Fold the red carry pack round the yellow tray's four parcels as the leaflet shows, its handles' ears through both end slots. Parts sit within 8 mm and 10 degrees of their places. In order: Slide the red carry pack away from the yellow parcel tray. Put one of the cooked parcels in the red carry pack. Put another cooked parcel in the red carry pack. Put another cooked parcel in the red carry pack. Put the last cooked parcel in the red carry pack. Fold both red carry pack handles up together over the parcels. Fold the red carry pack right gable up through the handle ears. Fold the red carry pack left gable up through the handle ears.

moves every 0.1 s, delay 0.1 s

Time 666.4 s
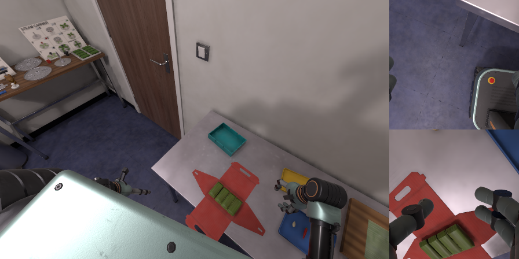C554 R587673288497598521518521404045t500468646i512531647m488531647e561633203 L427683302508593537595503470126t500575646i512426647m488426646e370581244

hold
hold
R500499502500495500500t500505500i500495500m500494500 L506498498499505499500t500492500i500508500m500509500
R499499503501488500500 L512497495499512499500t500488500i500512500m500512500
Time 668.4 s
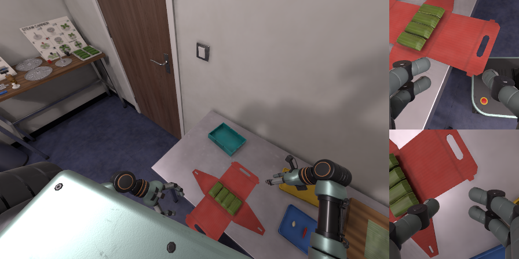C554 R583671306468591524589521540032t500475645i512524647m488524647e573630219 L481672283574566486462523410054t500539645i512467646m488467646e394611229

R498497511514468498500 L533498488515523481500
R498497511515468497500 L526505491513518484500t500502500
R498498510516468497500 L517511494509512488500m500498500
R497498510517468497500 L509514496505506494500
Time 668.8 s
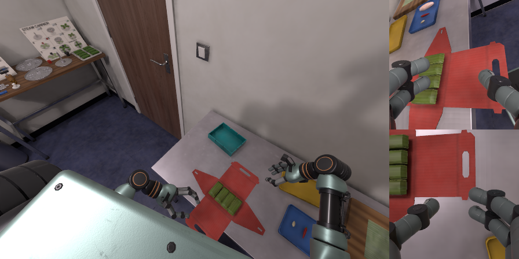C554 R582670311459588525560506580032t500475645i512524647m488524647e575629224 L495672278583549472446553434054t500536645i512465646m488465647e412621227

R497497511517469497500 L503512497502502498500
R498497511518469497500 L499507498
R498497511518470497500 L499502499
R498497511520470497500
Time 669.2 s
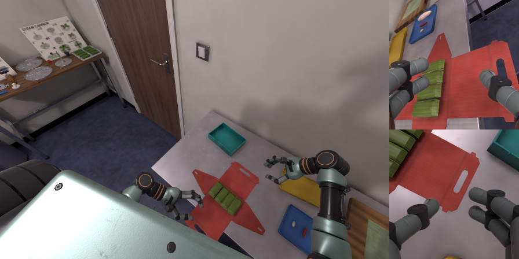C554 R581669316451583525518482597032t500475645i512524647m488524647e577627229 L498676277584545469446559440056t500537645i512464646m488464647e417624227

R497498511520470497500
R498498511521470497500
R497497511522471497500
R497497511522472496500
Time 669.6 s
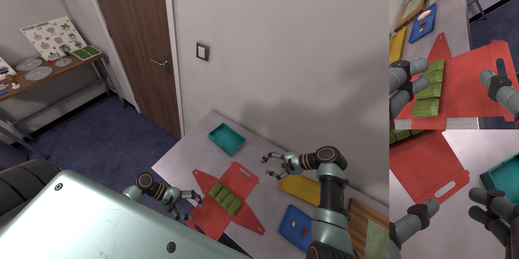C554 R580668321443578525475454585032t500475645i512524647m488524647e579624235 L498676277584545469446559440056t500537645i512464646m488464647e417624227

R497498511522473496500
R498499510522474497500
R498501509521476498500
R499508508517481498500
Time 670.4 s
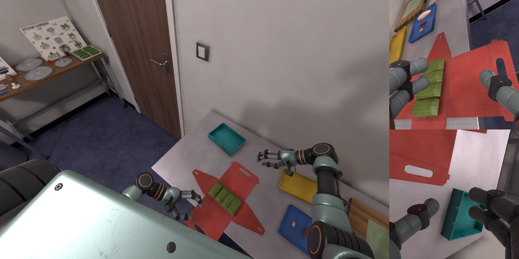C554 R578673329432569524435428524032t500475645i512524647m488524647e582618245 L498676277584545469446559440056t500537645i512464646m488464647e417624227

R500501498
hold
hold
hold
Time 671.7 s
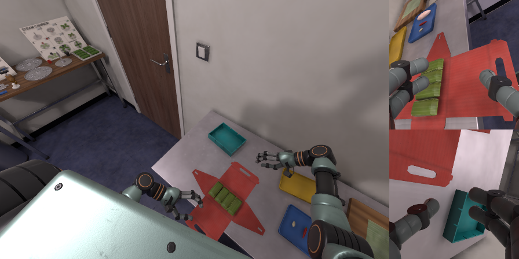C554 R578675328432569524435428524032t500475645i512524647m488524647e582618245 L497677277584545469446559440056t500537645i512464646m488464647e417623227

R500523499e500523501 L499523500e500524501
R500523500e500521501 L499523500e501523502
R499520500e500521501 L500521499e501522501
R499513499e500520499 L500514499e499519500
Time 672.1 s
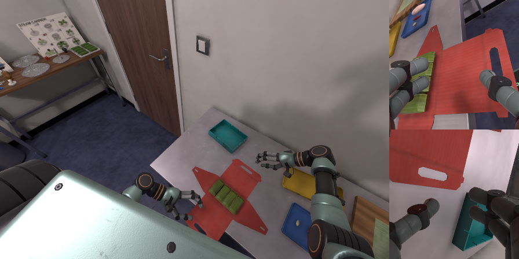C554 R578676328432569524435428524032t500475645i512524647m488524647e582617245 L497678277584545469446559440056t500537645i512464646m488464647e417622227

R500505499
hold
hold
hold
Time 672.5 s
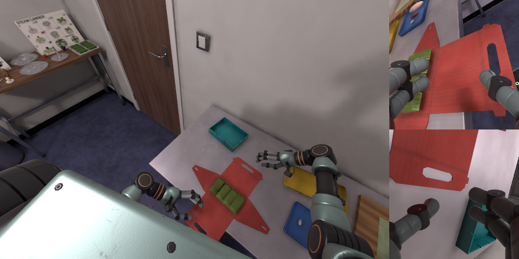C554 R578675329432569524435428524032t500475645i512524647m488524647e582618245 L497676277584545469446559440056t500537645i512464646m488464647e416623227

hold
R500502499 L500508499500501500500
R500505498 L500516499
R501510498500501500500 L501522500500501500500
R502514498 L501524500500501500500
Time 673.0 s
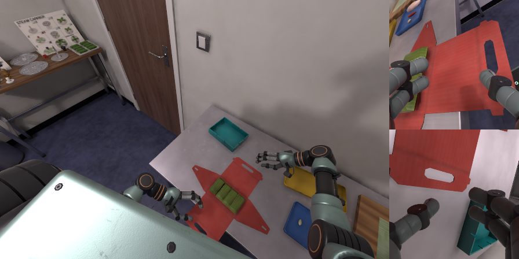C554 R578676328432569524435428524032t500475645i512524647m488524647e582618245 L497680277583545468445559440056t500537645i512464646m488464647e418624228

R502515497500501499500 L500522500500501500500
R502514497 L499517500
R501512497500501500500 L500513500
R501508499 L500509500t500502501
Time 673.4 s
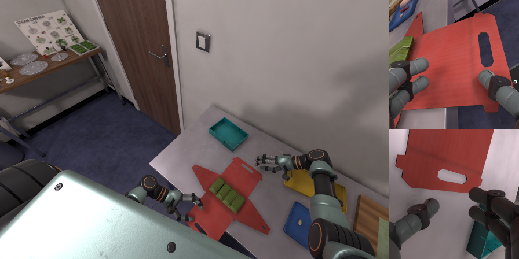C554 R579682328433570525435428525032t500475645i512524647m488524647e582617246 L498689277583545467445559441054t500535645i512464646m488464647e422627231

L500505500t500503501
Lt500504501
R500499499
Lt500505501
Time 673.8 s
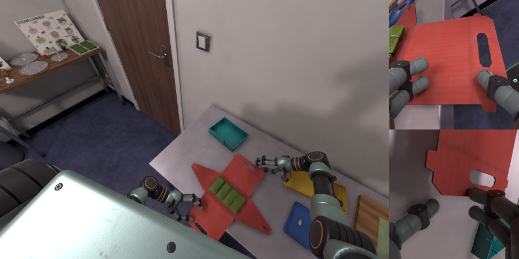C554 R580685327433569526435428525032t500475645i512524647m488524647e583617247 L498691277583545467445559441053t500534645i512464646m488464647e423627231

R499499499
R493500498 Lt500506501
R486500498
R482500498
R483498499501500500500
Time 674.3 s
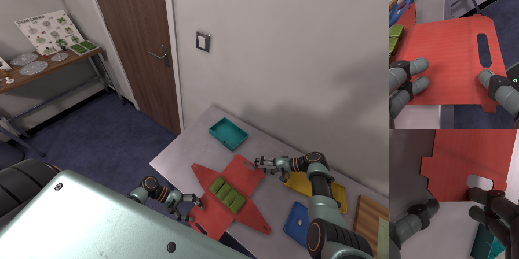C554 R577685327433570526435428525032t500475645i512524647m488524647e581618246 L498691277583545467445559441055t500537646i512464646m488464647e423627232

R490499499 L498496498t500504500
L498492498
L499490499
L499489499
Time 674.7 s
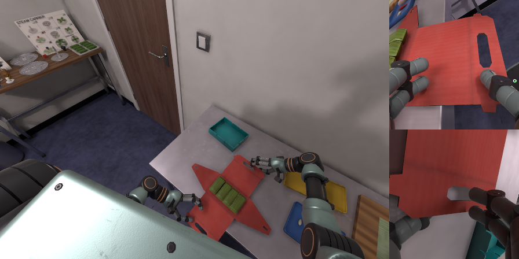C554 R573685327433569526435428525032t500475646i512524647m488524647e578620244 L498690277583545467445559441057t500538646i512464646m488464647e422627231

L499486498
L497485496t500500499
Rt500501500 L491489488t500499500
L486494480t500498500
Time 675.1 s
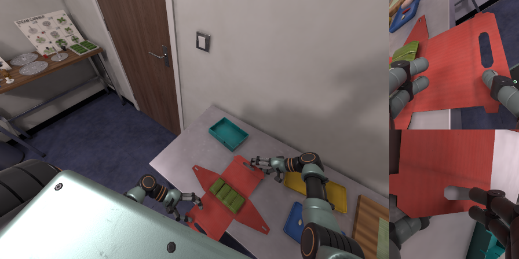C554 R573685327433569526435428525032t500474646i512524647m488524647e578620244 L497684276583545467445559441059t500540646i512464646m488464647e420625229

L484497476t500498500
L484499476t500498500
L488505483
L493511491
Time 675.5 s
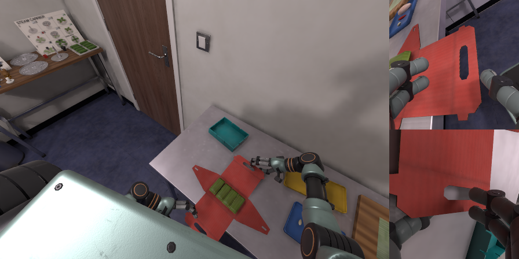C554 R573685327433569526435428525032t500475646i512524647m488524647e578620244 L491683268583545467445559441057t500538646i512464646m488464647e413620222

L498516497
L501519500
L502516502
L502512502
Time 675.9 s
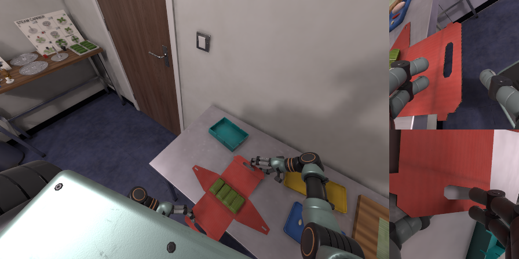C554 R573685327433569526435428525032t500475646i512524647m488524647e578620244 L490689266583545467445559441056t500538646i512464646m488464647e414621223

L502505501
hold
hold
hold
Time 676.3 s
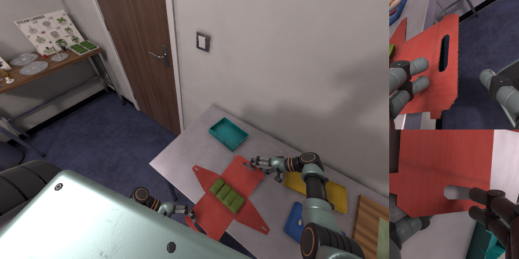C554 R573685327433569526435428525032t500475646i512524647m488524647e578620244 L490693266583545467445559441056t500538646i512464646m488464647e416622224

hold
hold
R499499499
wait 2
L504499505
L508499511500501500500
L512499514
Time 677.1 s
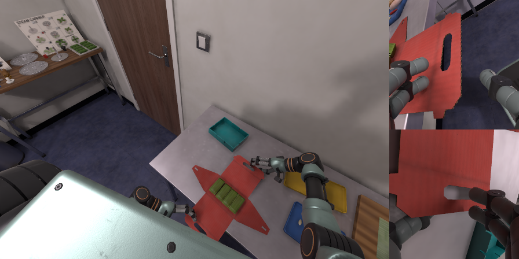C554 R573685327433569526435428525032t500475646i512524647m488524647e578620244 L492692268583545467445559441056t500538646i512464646m488464647e417623225

L512499513
L509497509
L504495503
L501490500
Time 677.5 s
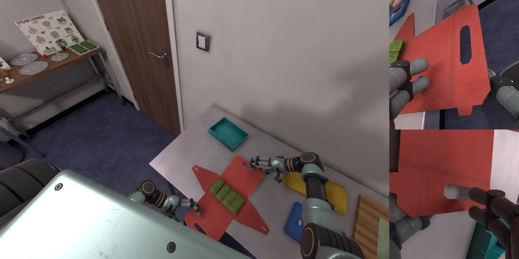C554 R572685327433569526435428525032t500475646i512524647m488524647e578620244 L496692273583545466444559441056t500538646i512464646m488464647e421626228

R499498499t500500499 L499485499
R499498498 L499481500t500499500
R499496496500501500500 L500478501
R498489495 L502477502
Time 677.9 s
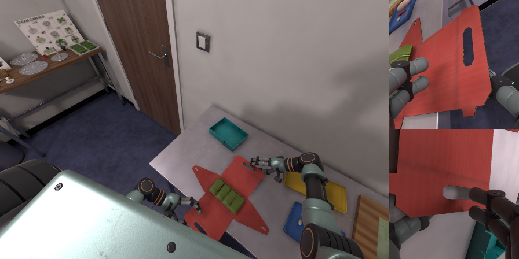C554 R572685327433569526435428525032t500475645i512524647m488524647e578621244 L496685273583545467444559441056t500538646i512464646m488464647e419625227

R497481495t500501500 L503477503
R496477494 L504478504
R495478494 L504480504
R496486496t500501501 L502488502
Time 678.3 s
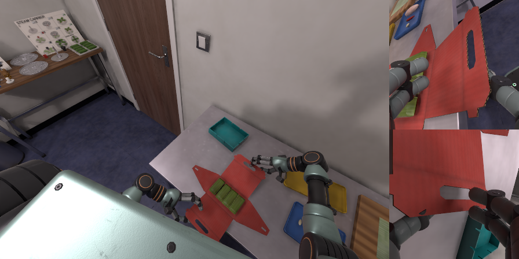C554 R571677325433569527435428525032t500475645i512524647m488524647e576623239 L497676275583545467444559441056t500537646i512464646m488464647e417623226

hold
hold
hold
R496489495 L502491503
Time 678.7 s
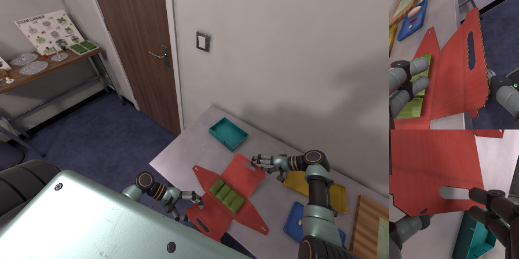C554 R570675324433569527435428525032t500475646i512524647m488524647e576624237 L498674275583545467444559441056t500537646i512464646m488464647e417623226

R491479491 L505482507
R488475487 L509477511t500499500
R486475485 L511476513
R484476483 L514476516
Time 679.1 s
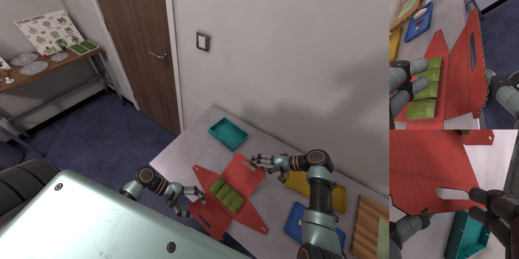C554 R567667320433570527435428525032t500475646i512524647m488524647e574626233 L501667279583545467444559441056t500538646i512464646m488464647e418624228

R483478482t500500499 L516478518
R481479479 L518479520
R480482478t500501499 L519482520
R479485478 L520485520t500498500
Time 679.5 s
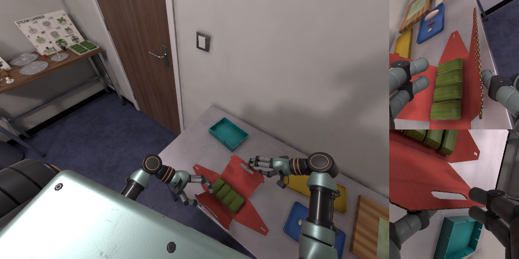C554 R559658313434570527435428525032t500474645i512524647m488524647e569630225 L508658287583545467444559441056t500538646i512464646m488464647e424628234

R479488478 L519488520
R482492481 L516491518t500498499
R485495485 L513495514
R489497489 L510497510
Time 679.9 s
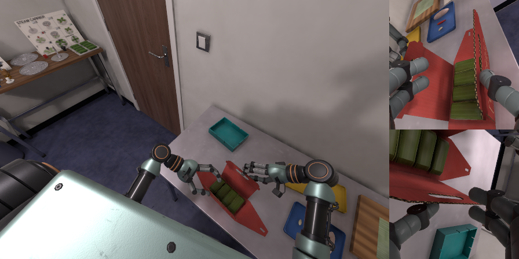C554 R551654305433570527435428525032t500475645i512524647m488524647e562632218 L515654295583545466444559441055t500537645i512464646m488464647e434632241

R494498493 L505498505
L502499502
R499499498t500501500
L500499499
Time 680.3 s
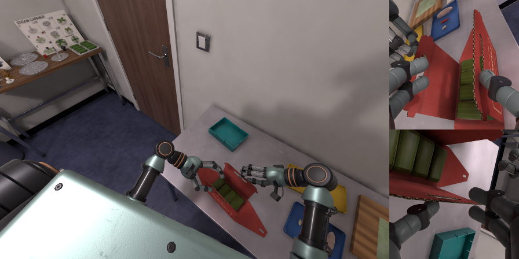C554 R549654302433569527435428525032t500475645i512524647m488524647e559633215 L517654298583545466444559441055t500536645i512464646m488464647e438632244

Lt500500501
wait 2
R496499494500504500500 L505499508500504500500
R491499488500508500500 L511499516500508500500
R488500486 L513499517500506500500
